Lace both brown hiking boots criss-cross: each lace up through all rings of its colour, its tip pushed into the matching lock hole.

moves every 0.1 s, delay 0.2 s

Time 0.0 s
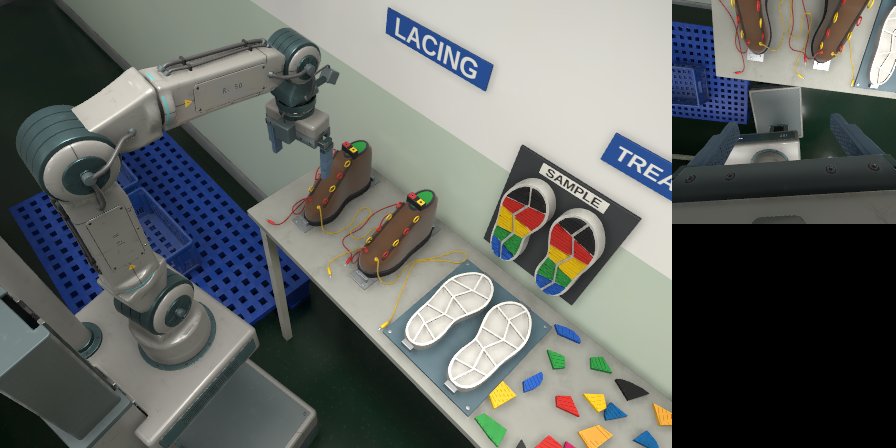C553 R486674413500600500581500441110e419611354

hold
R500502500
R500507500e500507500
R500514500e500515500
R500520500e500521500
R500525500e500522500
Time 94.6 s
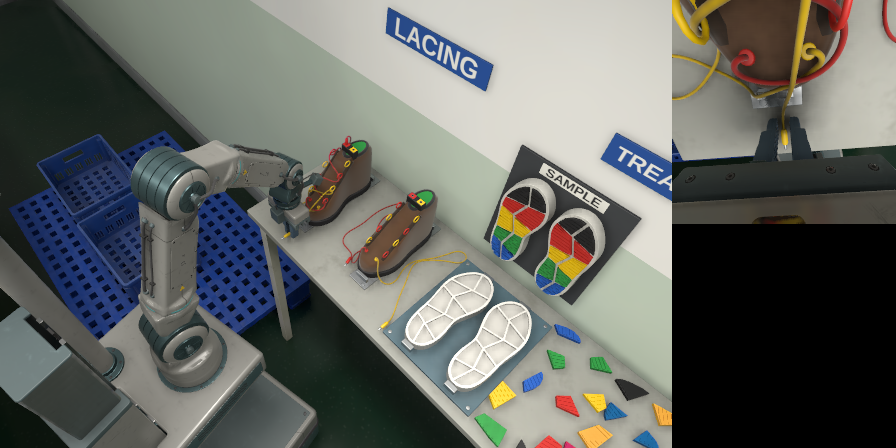C553 R473763436500600500566500425007e436649376

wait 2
R500486500501499496500
R500470501503498492500
R499453502504495488500
R499444505505493485500
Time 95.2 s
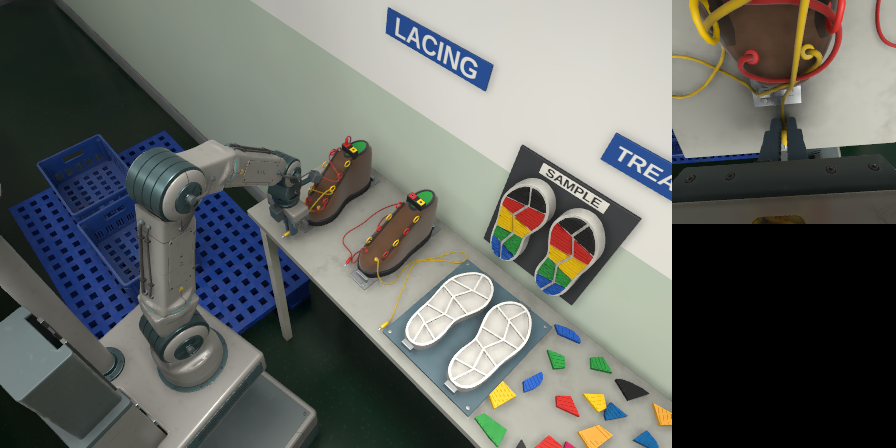C553 R473757436505600502567498426007e431647373

R498439510507492485500
R498438515508491487500
R499440521509490489500
R497442525511490491500
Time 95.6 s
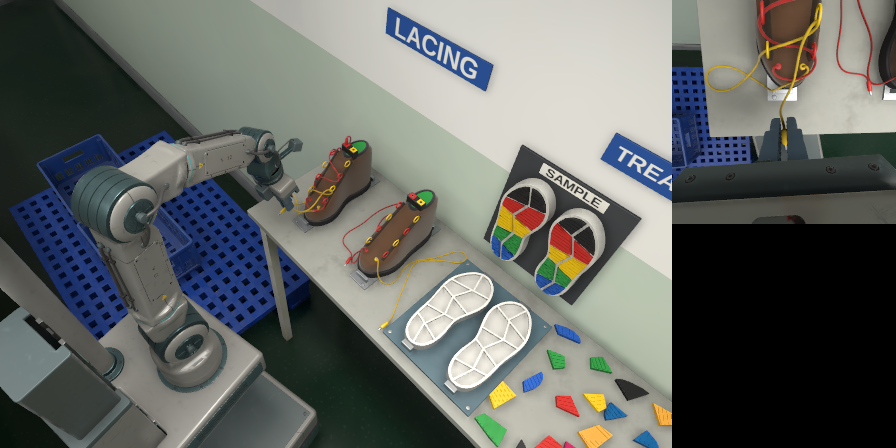C553 R472731440525596513574490434007e416645360

R497444529512491492500
R497445532512491493500
R497446535513491493500
R496446535513491492500
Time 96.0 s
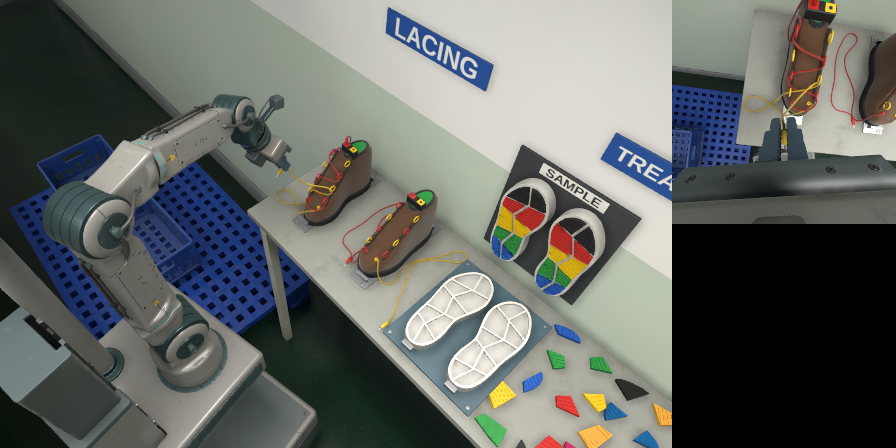C553 R471707452534589532582490443007e411645354

R496446534513492491500
R496446535513492491500
R496446535513492491500
R497446535512493491500
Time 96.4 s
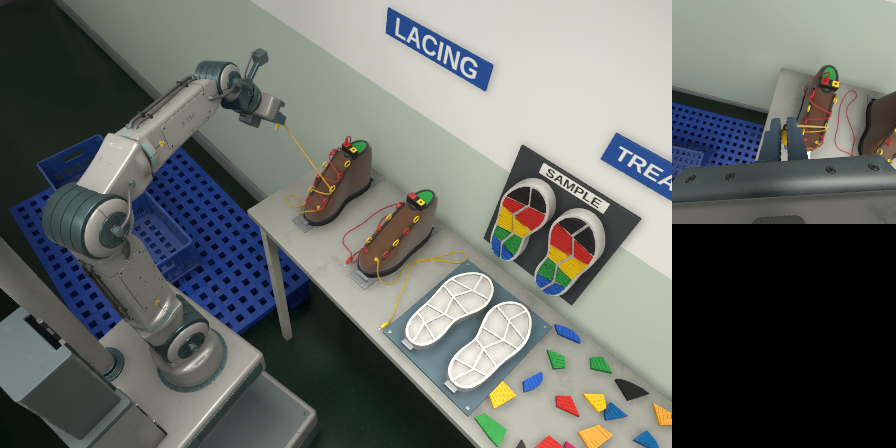C553 R470684467539576552587489451007e412645355

R497446534512494491500
R496446535513494491500
R496446534513494490500
R497446534512495490500
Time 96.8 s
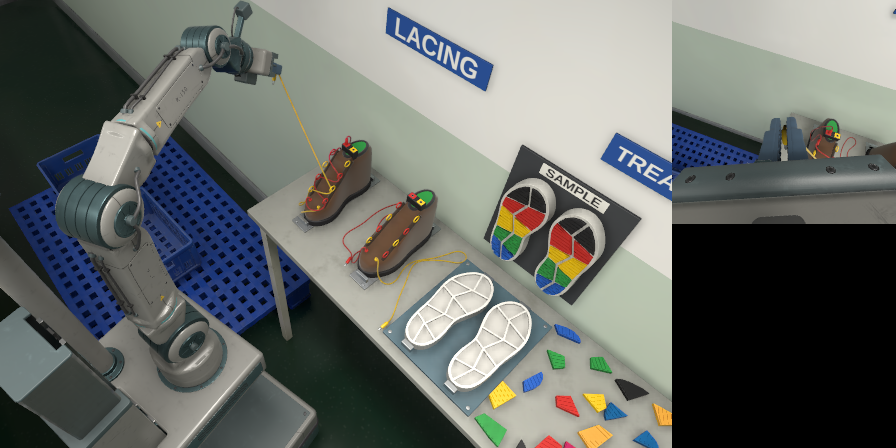C553 R469660482542560568589485458007e415645360

R497446535512495490500
R497447534512496490500
R497455528511497492500
R498467522508497493500
